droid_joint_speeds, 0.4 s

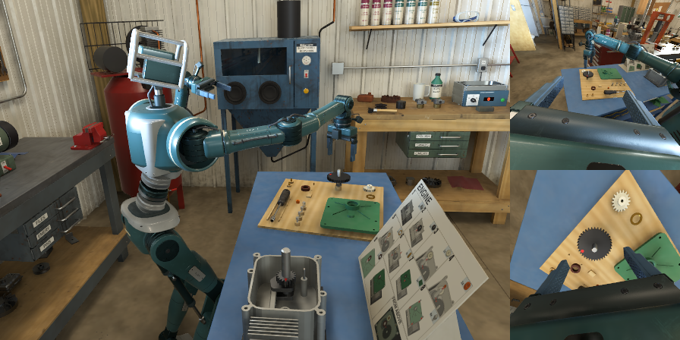R joints 94 28 -81 38 -96 98 4, 630 -324 162, 1 0 -100, 10 -100 0, 100. L joints 48 40 6 132 -81 83 -2, 366 146 391, 41 -88 -24, -91 -39 -12, 110. Torso joints 389. Base. Camera -467 -1309 682, 53 77 -37, 82 -58 -4

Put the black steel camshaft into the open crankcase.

[-0.03, 0.01, 0.00, 0.02, 0.00, -0.03, 0.01, 0.29, 0.00, 0.00, 0.00, 0.00, 0.00, 0.00, 0.00, 0.00, 0.000, 0.000, 0.000, 0.000]
